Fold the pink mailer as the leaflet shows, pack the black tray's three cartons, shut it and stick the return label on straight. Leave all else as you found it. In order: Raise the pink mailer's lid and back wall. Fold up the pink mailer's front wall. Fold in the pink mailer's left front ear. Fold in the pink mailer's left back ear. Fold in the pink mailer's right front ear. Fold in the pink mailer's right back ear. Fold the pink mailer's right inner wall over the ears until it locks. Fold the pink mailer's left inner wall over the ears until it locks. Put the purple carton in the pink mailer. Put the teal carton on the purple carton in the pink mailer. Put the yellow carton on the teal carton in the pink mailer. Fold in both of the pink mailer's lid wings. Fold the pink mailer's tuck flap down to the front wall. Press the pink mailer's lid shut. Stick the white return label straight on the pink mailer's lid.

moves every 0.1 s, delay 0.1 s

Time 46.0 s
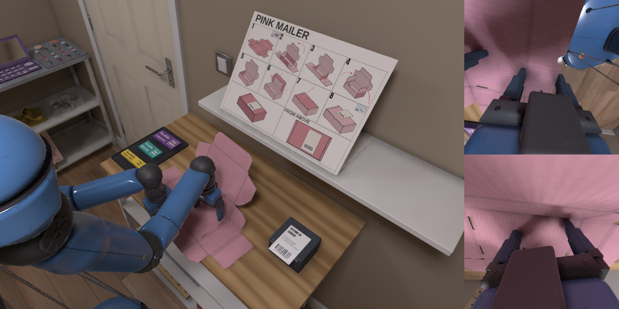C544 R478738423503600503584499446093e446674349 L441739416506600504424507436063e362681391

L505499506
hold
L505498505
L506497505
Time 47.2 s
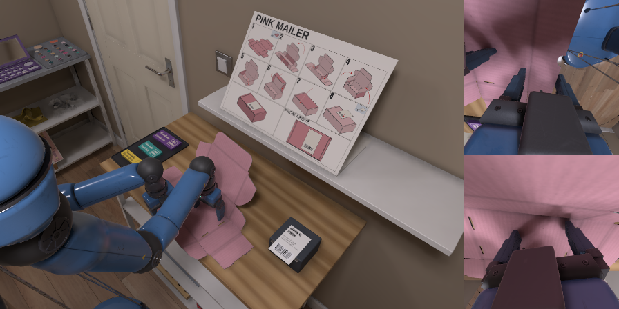C544 R478738423503600504584499445093e446674349 L442732418505600504423506436063e365681392

L513490511499500496507
L513491512497499494500
L514493512495499493500
L513495512495500493500
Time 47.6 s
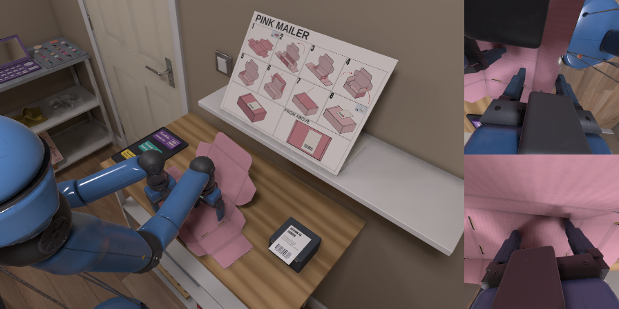C544 R478738423503600504584499445093e446674349 L445728420508600499424506435063e367681393

L512498514494500492500
L510500517492499492500
L507501520493499493500
L506502522495500495500
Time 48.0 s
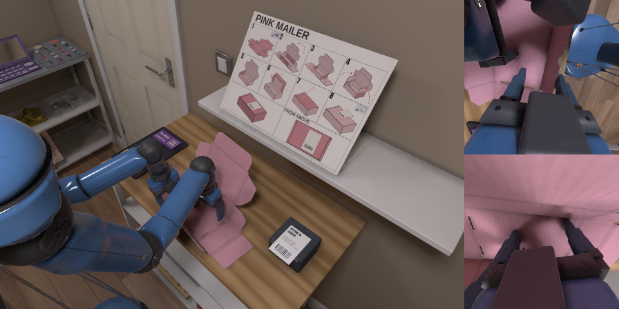C544 R478738423503600504584500445093e446674349 L448726425519597488425507435062e368680396

L507503522
L508503521
L508505519
L509507517
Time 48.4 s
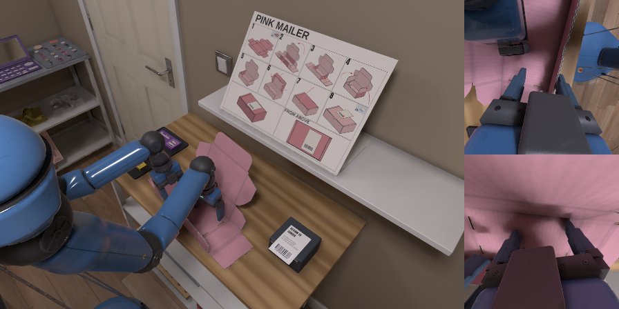C544 R478738423503600504584500445093e446674349 L451727432522596484425506434062e372679400

L509509514501500499500
L509509512
L506507508
hold
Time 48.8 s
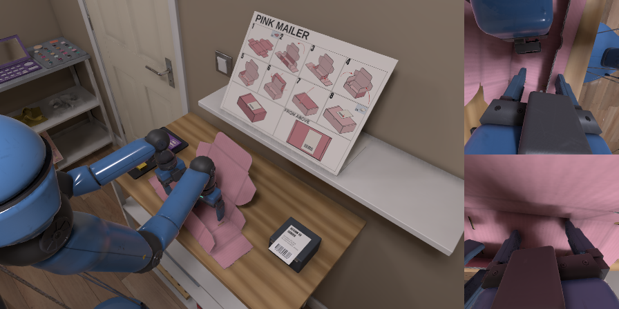C544 R478738423503600504584500445093e446674349 L454730436523596485425507434061e374678402

hold
L502503503
hold
L501502503
L497497500
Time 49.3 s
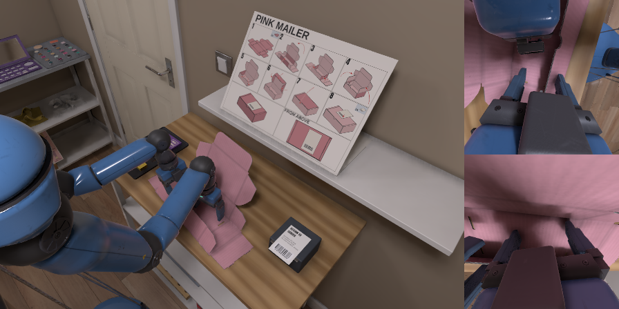C544 R478738423503600504584500445093e446674349 L454730436523596485425507434061e374678402

L491490497
L480481492499500500500
L471476488497499499490
L466480490493494500500
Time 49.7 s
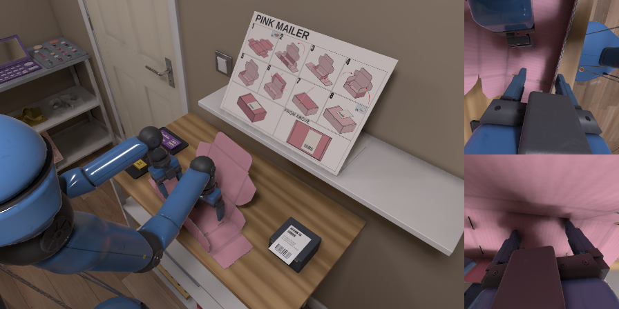C544 R478738423503600503584500445093e446674349 L445721432524596484426508433061e367680397

L465488495489488502500
L469496500486482504500
L473503504483476505460
L475506505481474505460
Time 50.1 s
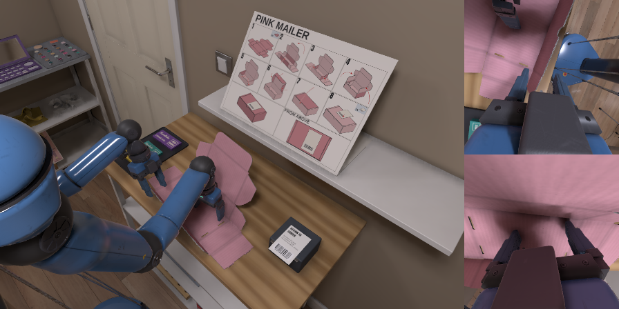C544 R478738423503600503584500445093e446674349 L431718431527592472446490416037e360681394

L475507505481474506463
L476506506482474506500
L478507506482474506500
L484510506481475506500
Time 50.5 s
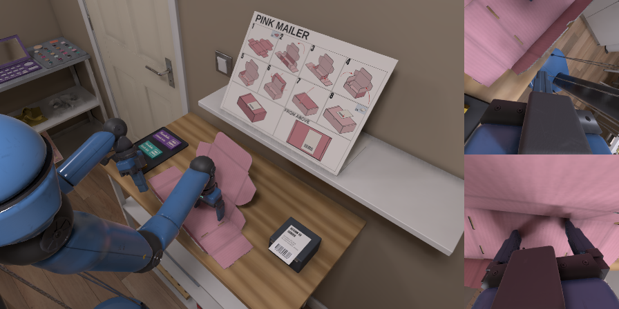C544 R478738423503600503584500445093e446674349 L420721433533585459485462409000e356682392

L490514505480476507500
L499519505479477507500
L507522505479478507500
L510523505479479508500
